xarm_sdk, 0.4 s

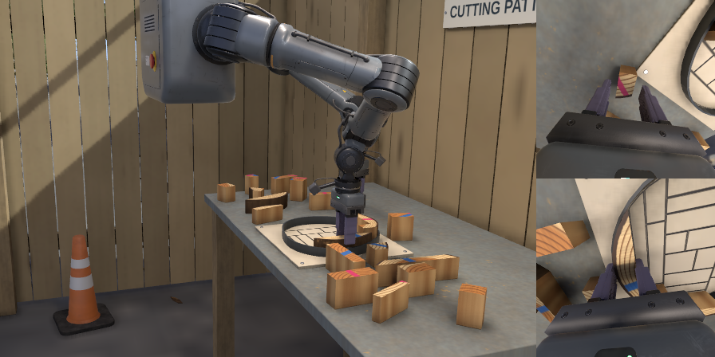R 372 -168 56, 0 -1 -100, 3 100 -1, 35. L 571 148 69, 0 0 -100, -92 -40 0, 50. Base. Camera -337 -1415 520, 36 91 -21, 93 -36 1
right.set_servo_cartesian([372.2, -167.5, 55.9, -179.6, 0.1, 178.2])
right.set_gripper_position(314)
left.set_servo_cartesian([571.3, 147.7, 69.1, 179.8, 0.3, -66.3])
left.set_gripper_position(455)
base.move(0.0, 0.0, 0.0)

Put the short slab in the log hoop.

right.set_servo_cartesian([372.2, -167.6, 55.1, -179.6, 0.3, 178.2])
right.set_gripper_position(243)
left.set_servo_cartesian([571.4, 146.7, 47.7, 179.9, 0.2, -66.4])
